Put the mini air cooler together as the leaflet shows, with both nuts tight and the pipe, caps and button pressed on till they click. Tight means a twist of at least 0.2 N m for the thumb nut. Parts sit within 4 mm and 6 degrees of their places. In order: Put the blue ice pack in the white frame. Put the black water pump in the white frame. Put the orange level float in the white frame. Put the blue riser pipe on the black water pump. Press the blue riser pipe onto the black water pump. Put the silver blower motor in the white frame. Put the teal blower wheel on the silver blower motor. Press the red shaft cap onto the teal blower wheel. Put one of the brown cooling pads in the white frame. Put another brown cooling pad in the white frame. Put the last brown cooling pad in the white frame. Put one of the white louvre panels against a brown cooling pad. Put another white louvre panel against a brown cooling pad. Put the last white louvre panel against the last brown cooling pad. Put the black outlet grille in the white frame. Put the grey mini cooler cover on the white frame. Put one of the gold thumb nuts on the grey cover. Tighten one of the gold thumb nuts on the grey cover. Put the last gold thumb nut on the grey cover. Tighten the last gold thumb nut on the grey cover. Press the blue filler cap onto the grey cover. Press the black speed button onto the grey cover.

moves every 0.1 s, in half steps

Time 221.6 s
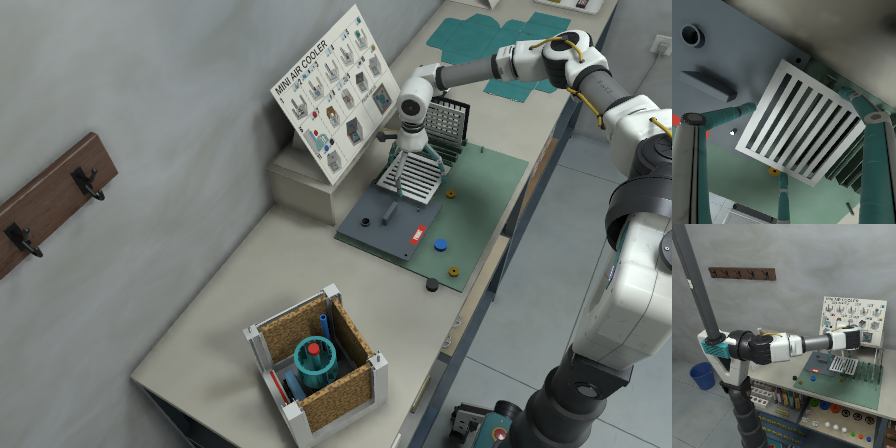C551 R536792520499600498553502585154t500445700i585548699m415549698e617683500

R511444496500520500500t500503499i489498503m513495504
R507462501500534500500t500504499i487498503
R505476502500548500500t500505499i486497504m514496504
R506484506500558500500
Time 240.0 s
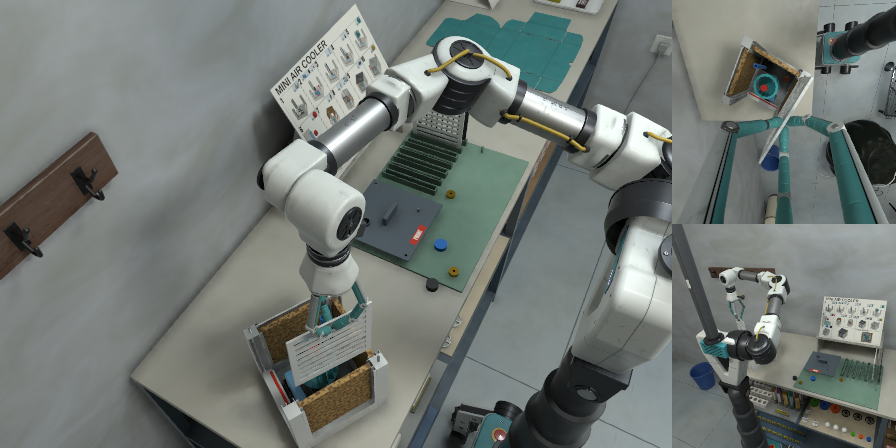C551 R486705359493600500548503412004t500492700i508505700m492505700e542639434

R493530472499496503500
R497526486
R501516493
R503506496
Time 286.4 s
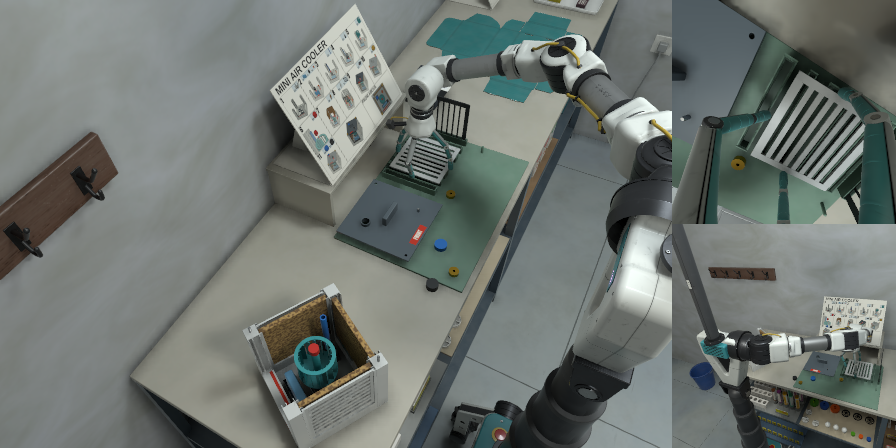C551 R543796537498600497551503586137t500470701i584548699m415548698e616686500

Rt500513497i489499503m510499503
Rt500513497i487498504m513498504
Ri486497504m515497504
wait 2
Rt500500499i508505496m493504497
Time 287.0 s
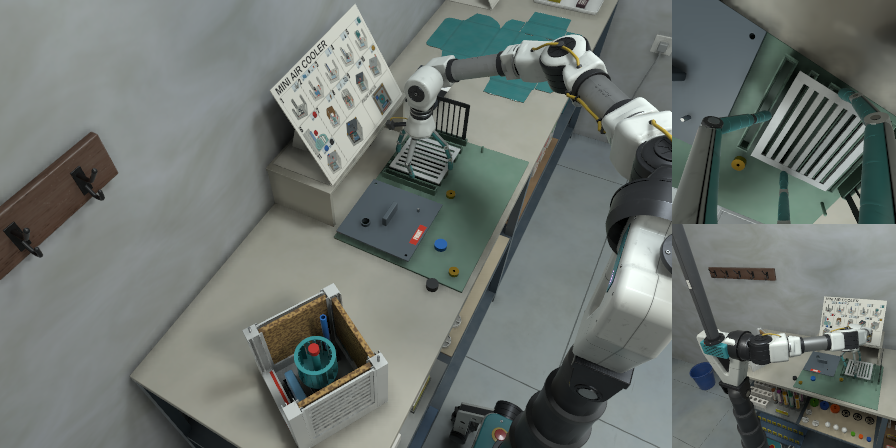C551 R543796537499600498551503586136t500471700i584548699m415549698e615686500

Rt500500498i512507495m491505496
Ri512507494m489506495
Rt500505499i503501499m497501499
Rt500509499i496497502m503498501
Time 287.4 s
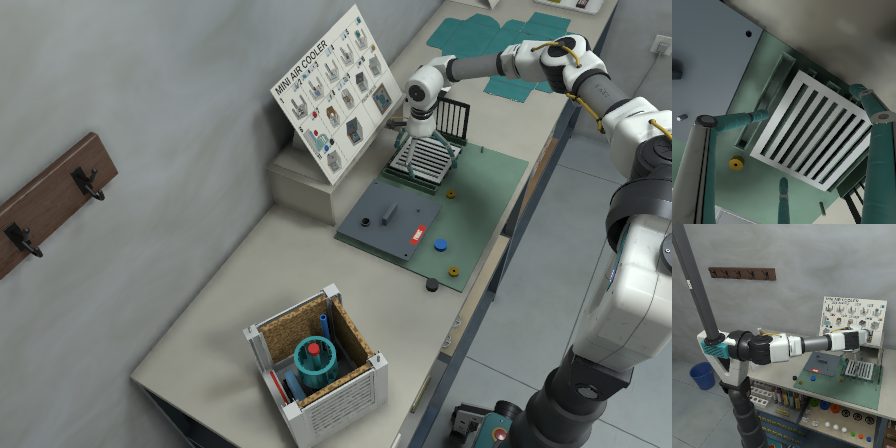C551 R543797538499600498551502586155t500467699i595555693m405554694e616686500

Rt500508500i494497503m505497502
Rt500506501i496498502m504498502
Rt500505501i498499501
Rt500506501
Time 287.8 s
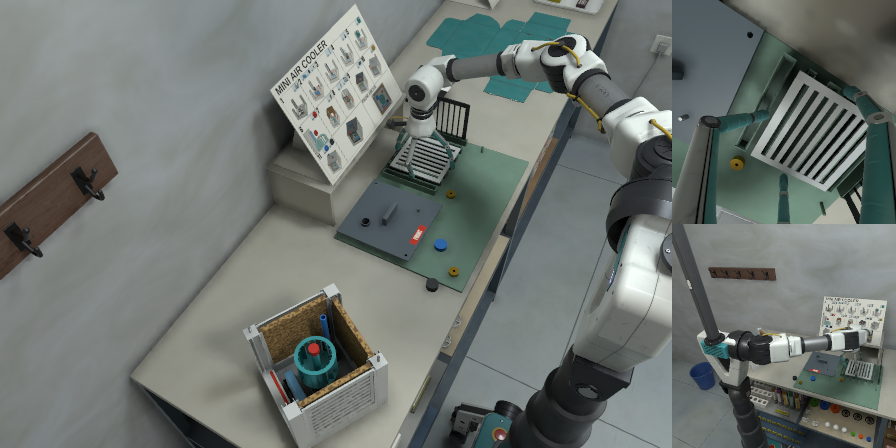C551 R543796537499600498551503586145t500468701i589552697m411551697e616686500

Rt500508500
Rt500510499
Rt500511497
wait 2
R504498500t500510497
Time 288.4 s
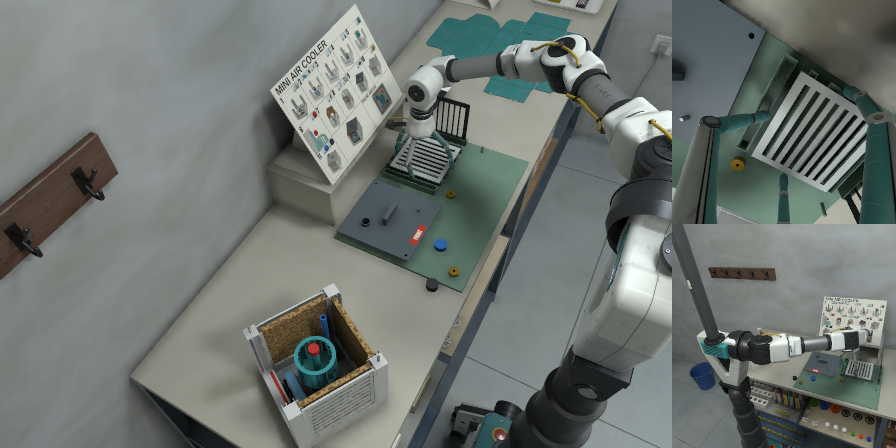C551 R543796537499600498551503586144t500470700i589552697m411551697e616686500

R504494498t500511497
R505492502t500511498
R507494505t500504500
R506496503t500493502
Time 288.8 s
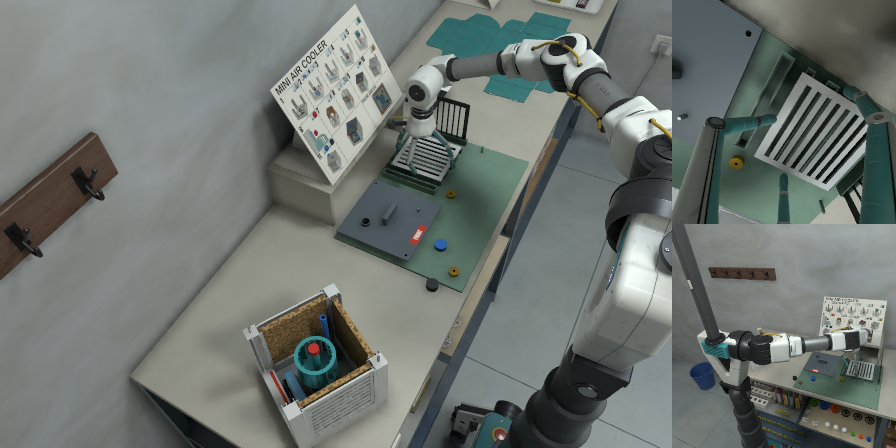C551 R544796538499600498551502586137t500480698i589552697m411551697e616685500

R503498501t500492502
R501502497t500489502
R500504496t500496501
R500504496m499501500
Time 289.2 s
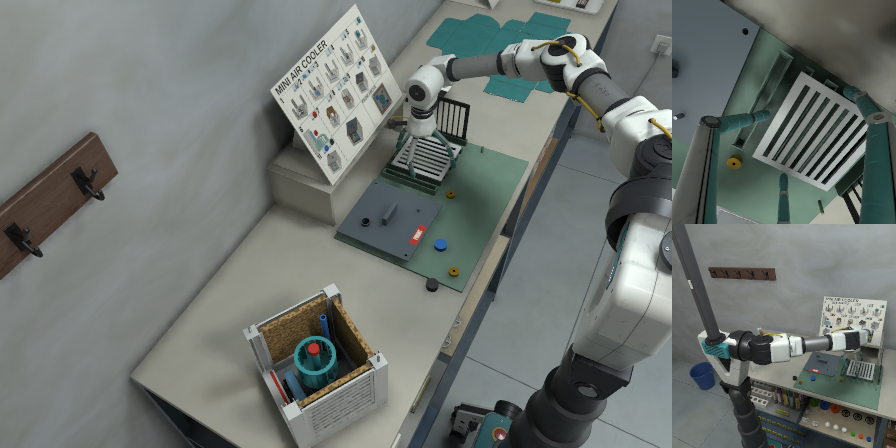C551 R544797539499600499551502586145t500469700i589552697m411551697e616685500

Rt500502499
hold
Ri501500500
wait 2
Rt500505501i493496503m507496503
